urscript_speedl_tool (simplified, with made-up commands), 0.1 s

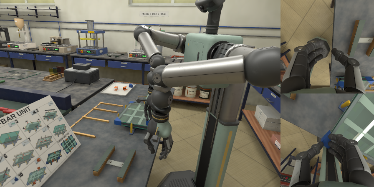R 80 472 852, 0 100 0, -34 0 94, 11, tips 0 -19 146, 23 12 146, 0 10 147, -23 9 147. L 85 466 573, 1 100 0, -94 1 34, 22, tips 0 21 145, 23 -19 147, 0 -19 146, -23 -18 146. Base. Camera 1456, 1 36 93, 100 -3 0

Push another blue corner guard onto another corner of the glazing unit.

right: speedl(in_tool([0.013, -0.063, 0.099, -0.02, 0.07, -0.44]), a=5)
right: rq_move(255)
right: set_thumb([0.000, 0.000, 0.000])
right: set_index([0.000, 0.000, 0.000])
right: set_middle([0.000, 0.000, 0.000])
right: set_ring([0.000, 0.000, 0.000])
left: speedl(in_tool([0.000, 0.000, 0.000, 0.00, 0.00, 0.00]), a=5)
left: rq_move(212)
left: set_thumb([0.000, 0.000, 0.000])
left: set_index([0.000, 0.000, 0.000])
left: set_middle([0.000, 0.000, 0.000])
left: set_ring([0.000, 0.000, 0.000])
set_base([0.000, 0.000, 0.00])
